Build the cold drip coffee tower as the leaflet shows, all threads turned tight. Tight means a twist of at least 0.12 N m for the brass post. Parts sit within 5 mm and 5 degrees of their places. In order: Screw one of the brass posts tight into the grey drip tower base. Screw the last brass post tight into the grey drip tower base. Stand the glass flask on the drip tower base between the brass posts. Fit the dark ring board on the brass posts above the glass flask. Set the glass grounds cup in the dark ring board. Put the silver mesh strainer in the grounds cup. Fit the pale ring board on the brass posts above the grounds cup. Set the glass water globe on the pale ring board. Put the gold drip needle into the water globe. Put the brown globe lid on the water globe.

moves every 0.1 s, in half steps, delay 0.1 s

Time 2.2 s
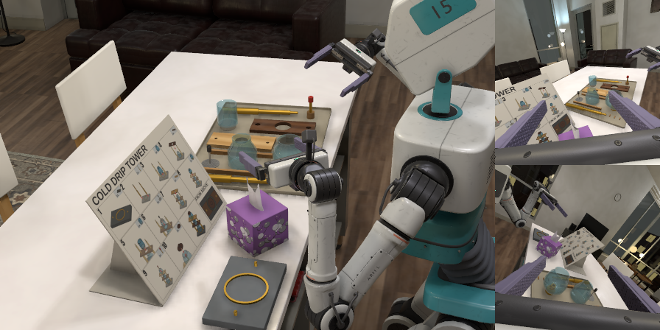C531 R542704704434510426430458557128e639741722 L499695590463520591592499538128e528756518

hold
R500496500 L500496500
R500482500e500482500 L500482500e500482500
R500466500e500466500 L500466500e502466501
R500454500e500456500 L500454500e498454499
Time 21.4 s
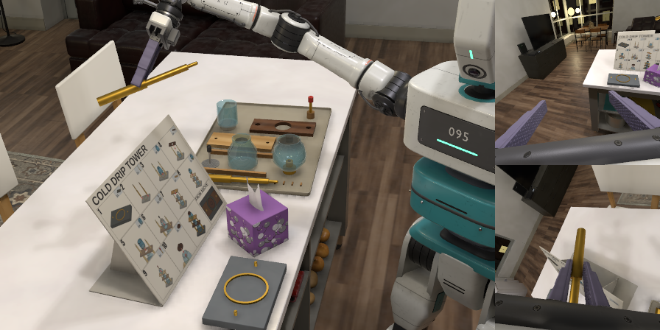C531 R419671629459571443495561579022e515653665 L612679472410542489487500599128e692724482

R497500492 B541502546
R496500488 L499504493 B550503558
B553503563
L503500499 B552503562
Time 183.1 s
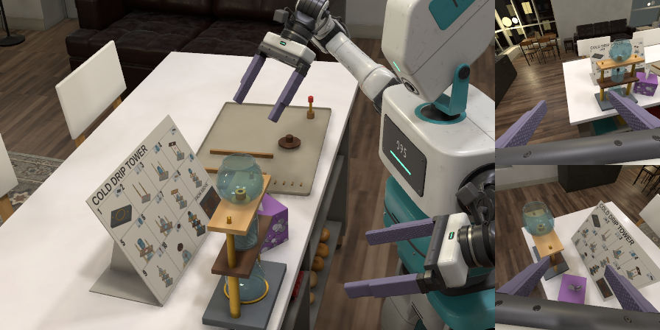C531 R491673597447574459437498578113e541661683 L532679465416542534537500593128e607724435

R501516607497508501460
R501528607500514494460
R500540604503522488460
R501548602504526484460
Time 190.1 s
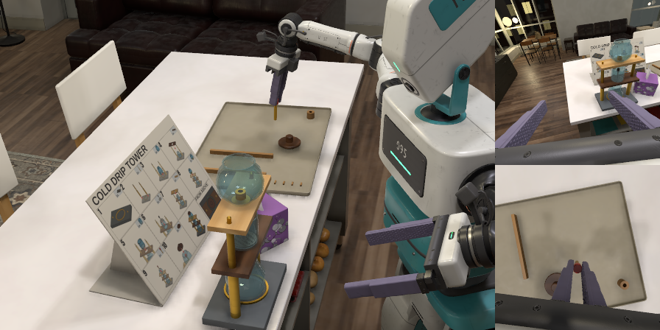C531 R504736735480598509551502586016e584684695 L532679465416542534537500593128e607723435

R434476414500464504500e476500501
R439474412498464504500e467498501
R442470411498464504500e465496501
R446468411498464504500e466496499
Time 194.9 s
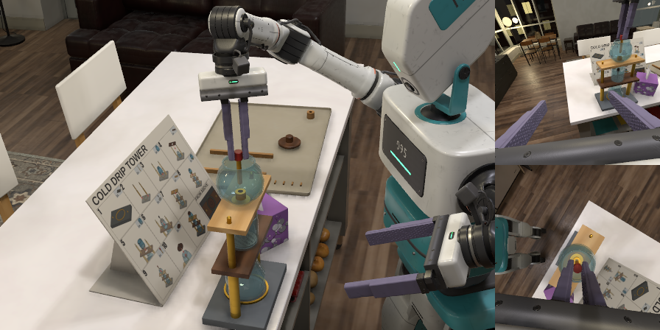C531 R483673542503598482401501488016e512640614 L532679465416542534537500593128e607723435

R500520500
R500514500
R500514500
R500516500
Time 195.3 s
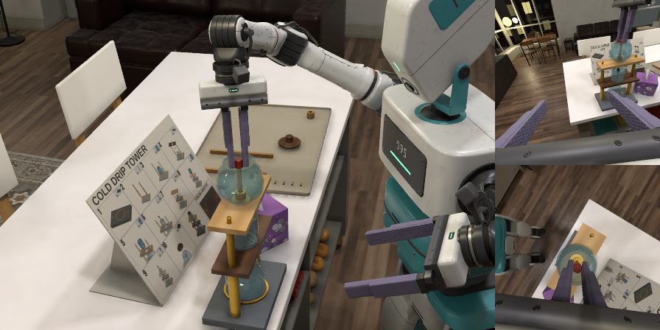C531 R483677542503598482401501488016e510642616 L532679465416542534537500593128e607723435

R500516500
R500516500
hold
R500502500
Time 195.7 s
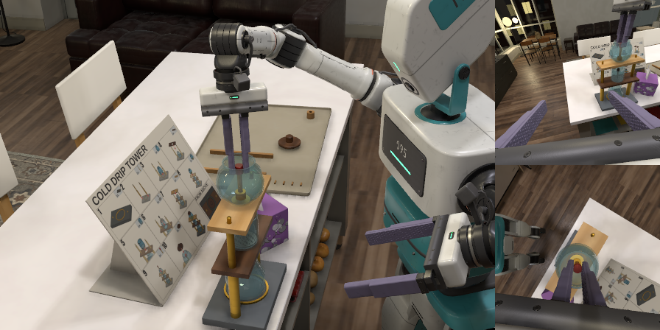C531 R483681542503598482401501488016e509643617 L532679465416542534537500593128e607723435

hold
hold
R500500500500500500510
R500500500500500500508
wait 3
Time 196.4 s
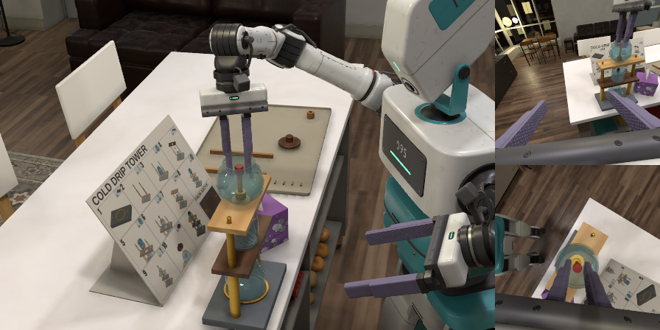C531 R483681542503598482401501488024e509644617 L532679465416542534537500593128e607723435

hold
hold
hold
R498478504
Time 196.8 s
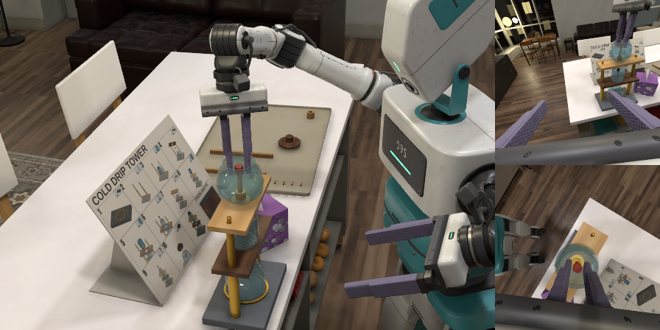C531 R483681542503598482401501488024e509644617 L532679465416542534537500593128e607723435

R498458510
R499446519500504500500
R496448531501508503500
R488472560498518504500
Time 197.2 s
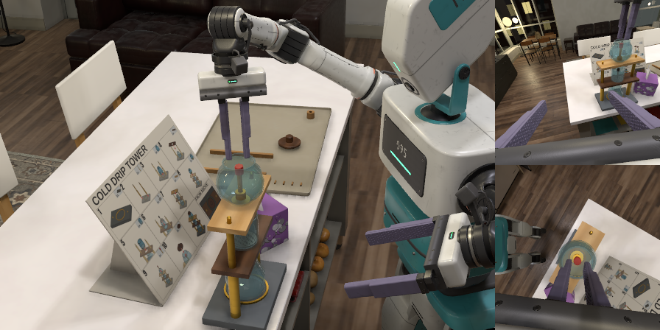C531 R482672545502598482400501491024e511640617 L532679465416542534537500593128e607723435

R482500590498528504526
R482516607498534504500
R484518606498536506500e519514607
R490518602498536506500e527514602
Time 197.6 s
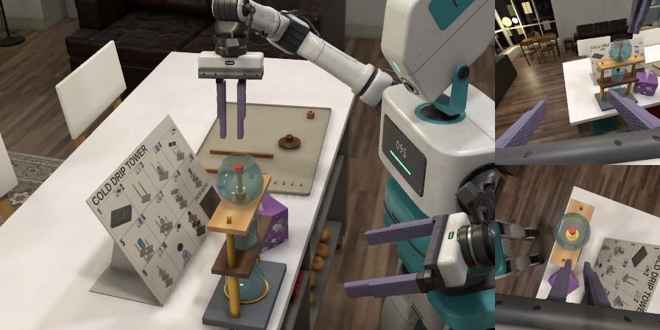C531 R479672565495598481401497512024e513641633 L532679465416542534537500593128e607724435

R493520601498536504500
R496522600498536504500
R499522597498536504500
R503524592498536506500
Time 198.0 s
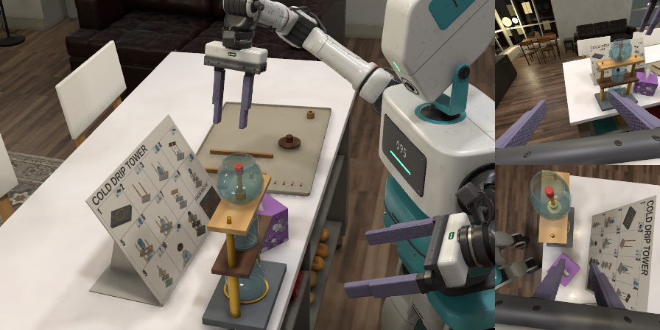C531 R477676587485597481408494539050e519646655 L532679465416542534537500593128e607724435

R505524588498536506500
R506526585498536504500
R507528583498536504500
R510528582498536506500e551532556
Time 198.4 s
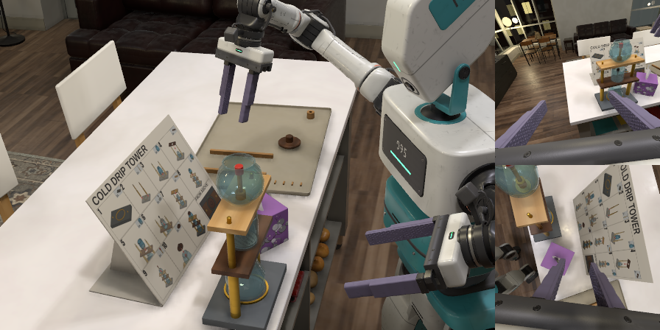C531 R478682607476596485423491563050e528653671 L532679465416542534537500593128e607724435

R512528581498536506500
R516530578498536506500
R514532577500536506500
R514532575500536506500
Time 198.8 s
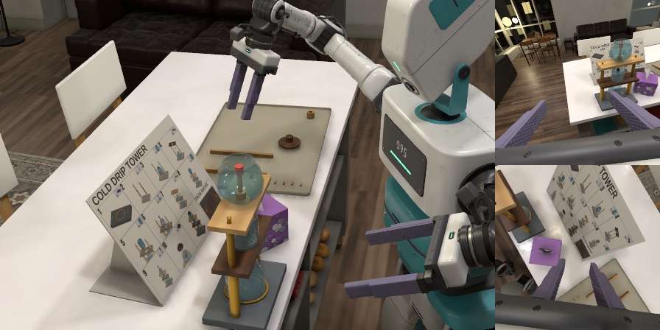C531 R481689624468594490444490582050e539662683 L532679465416542534537500593128e607723435

R520532573498538506500
R520534573498538506500
R520534571500536506500
R521536569500536504500
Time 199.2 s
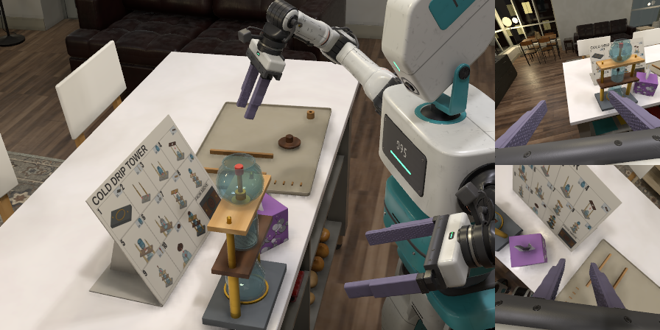C531 R485696641462592498471489595050e550673690 L532679465416542534537500593128e607724435

R523536570500536506500
R524538568500536506500
R526538567500536506500
R528538568500536506500e554552505
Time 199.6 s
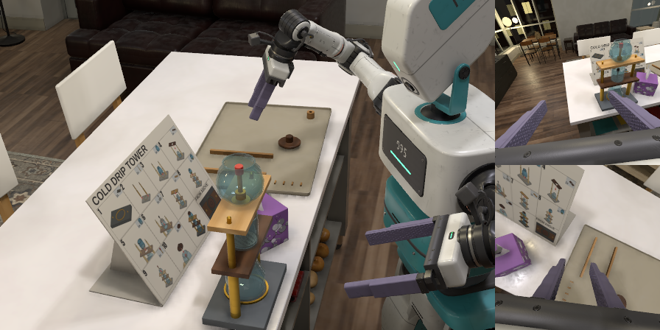C531 R490705656458590509498489599050e562683694 L532679465416542534537500593128e607724435

R529540566499536508500e560548501
R530542564499536508500e570532499
R532542565501536507500e579516498
R533542566501536507500e580510494
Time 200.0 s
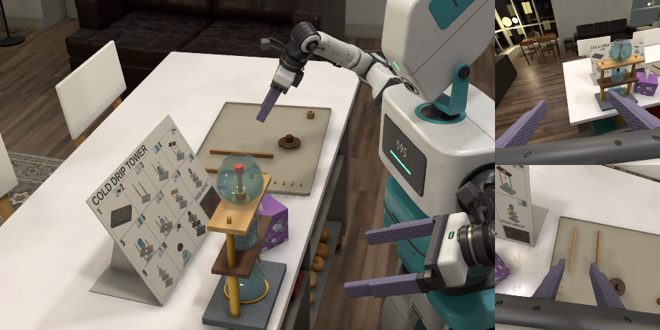C531 R497714671457588520526491596050e576693694 L532679465416542534537500593128e607723435

R536542565501536509500e576512488
R537542563501536509500
R539542562501536509500
R541544562501536509500
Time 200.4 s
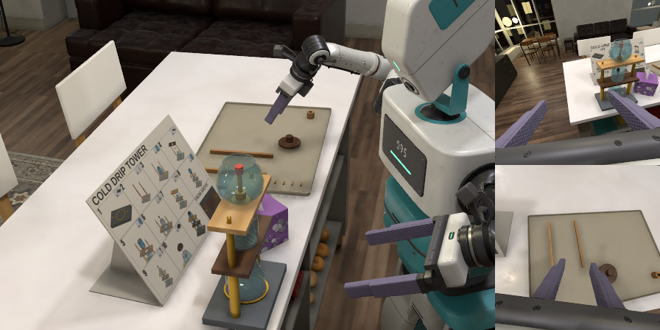C531 R505723685458585532552493585050e593696692 L532679465416542534537500593128e607724435

R544546561501536507500e556522475
R544546561501536507500
R545546560502536510500
R544548557502532510500
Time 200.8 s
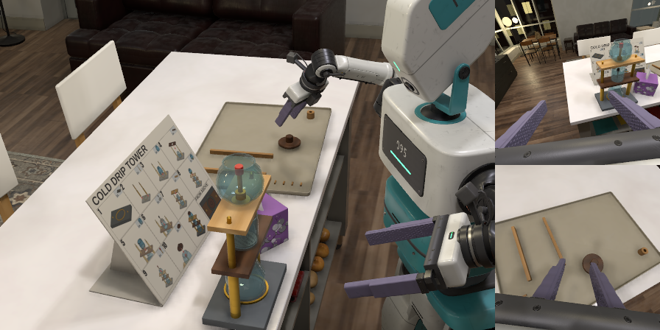C531 R514733699464582544574497567050e607701687 L532679465416542534537500593128e607723435

R536548549501528507500
R520546534501518503500
R507540520502508501500e512484498
R501522509e507480503
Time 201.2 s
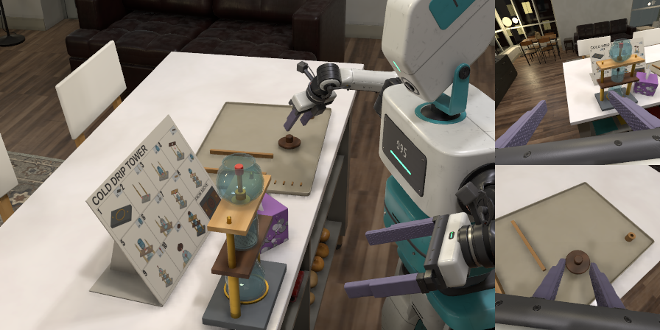C531 R520744709468580551585500553050e615703682 L532679465416542534537500593128e607723435

R499506502
hold
hold
R499500502500492500500
R501500503500484500500e524480490
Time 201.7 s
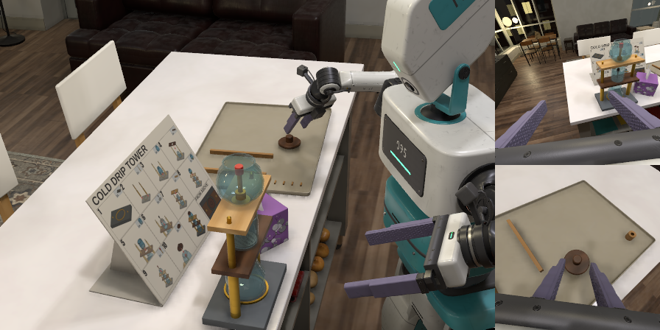C531 R521746709469580551585500553050e616700682 L532679465416542534537500593128e607723435

R504500506500478500500e531466487
R506500507500474500500
R503502508500470500500e537478478
R501510509499468502500e528444485
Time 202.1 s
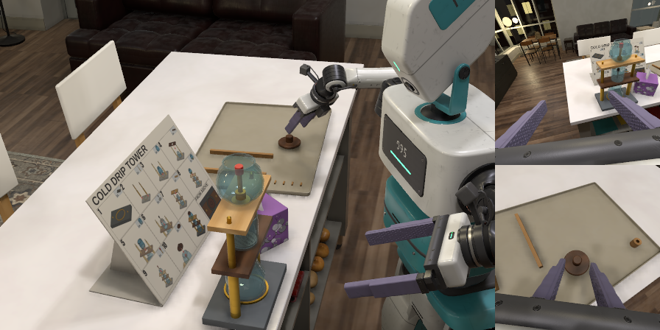C531 R521746710461580546576499565050e622696679 L532679465416542534537500593128e607724435

R491524516499476502500e511442500
R483536519500486500500e488462514
R479542519500492500500e475484520
R480540518e473498519
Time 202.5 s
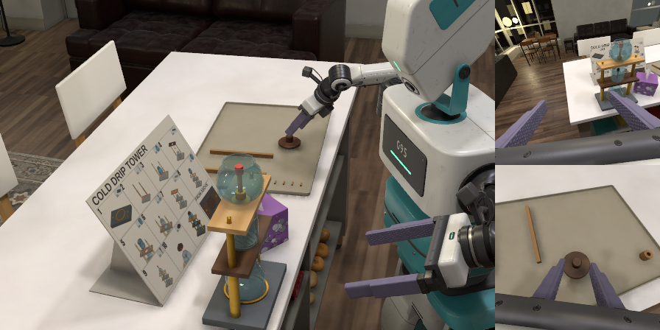C531 R519750714453580538563500578050e625686679 L532679465416542534537500593128e607724435

R482534512
R485526509
R493514506
R498504504
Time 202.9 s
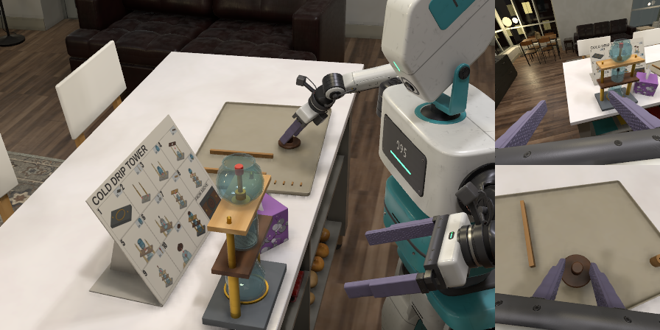C531 R515758717453580537562500579050e620686682 L532679465416542534537500593128e607723435

hold
R500500500500500500460
R500500500500500500460
R500500500500500500460
hold
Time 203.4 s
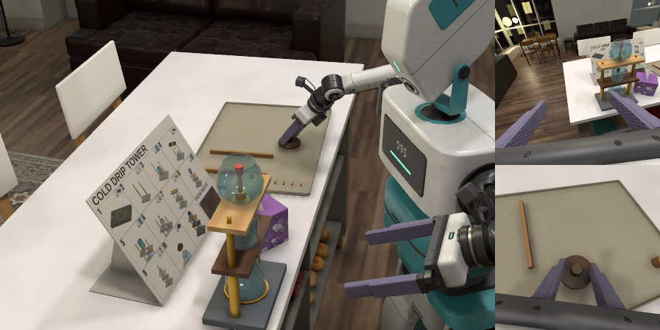C531 R515759717453580537562500579050e619687683 L532679465416542534537500593128e607724435

R500500500500500500464
hold
R500498500
R500484500
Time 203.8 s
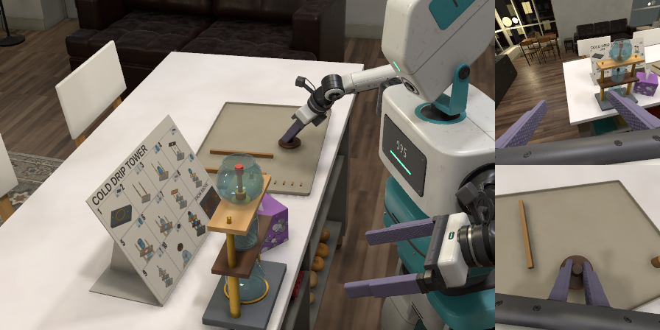C531 R515759717453580537562500579022e619687683 L532679465416542534537500593128e607724435

R501468498
R501458498
R500454500
R500460500
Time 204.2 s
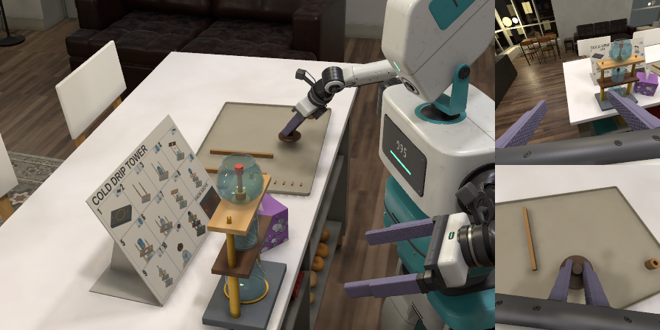C531 R515751717453580537562500579022e620684682 L532679465416542534537500593128e607723435

R498470499
R499484502
hold
hold
